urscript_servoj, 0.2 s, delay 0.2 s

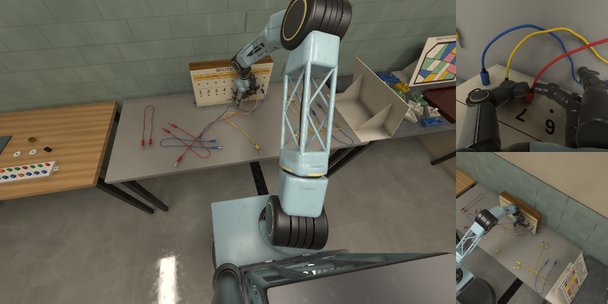R joints 13 45 20 91 -45 44 -69, 850 -63 73, 20 -26 -94, -18 94 -30, 4, tips 0 -17 156, 30 95 176, 0 11 159, -30 96 176. Torso joints 494. Base. Camera 7 193 781, 52 -8 -85, -14 -99 0
servoj([0.2280, 0.7812, 0.3567, 1.5797, -0.7925, 0.7676, -1.2065])
rq_move(248)
set_thumb([0.000, -0.017, 0.156])
set_index([0.030, 0.095, 0.176])
set_middle([0.000, 0.011, 0.159])
set_ring([-0.030, 0.096, 0.176])
set_torso([0.494])
set_base([0.000, 0.000, 0.0000])

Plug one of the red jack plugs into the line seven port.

servoj([0.2274, 0.7846, 0.3575, 1.5746, -0.7893, 0.7716, -1.2067])
rq_move(211)
set_thumb([0.000, -0.026, 0.159])
set_index([0.030, 0.124, 0.157])
set_middle([0.000, 0.025, 0.160])
set_ring([-0.030, 0.122, 0.159])
set_base([0.000, 0.000, -0.0001])
